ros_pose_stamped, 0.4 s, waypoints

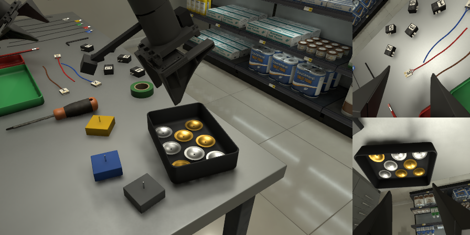R 414 -242 975, 40 -7 -91, 10 99 -3, 75. L 307 313 965, 64 -11 -76, -66 -60 -46, 75. Camera 181 -630 1227, 45 69 -57, 83 -55 0
right_pose: {position: {x: 0.4138, y: -0.2420, z: 0.9755}, orientation: {x: 0.044, y: 0.977, z: -0.026, w: 0.207}}
right_gripper: {position: 0.0746}
left_pose: {position: {x: 0.3066, y: 0.3131, z: 0.9650}, orientation: {x: -0.830, y: 0.437, z: -0.330, w: 0.106}}
left_gripper: {position: 0.0750}

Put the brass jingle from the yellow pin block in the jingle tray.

right_pose: {position: {x: 0.4108, y: -0.2429, z: 0.9748}, orientation: {x: 0.047, y: 0.978, z: -0.029, w: 0.200}}
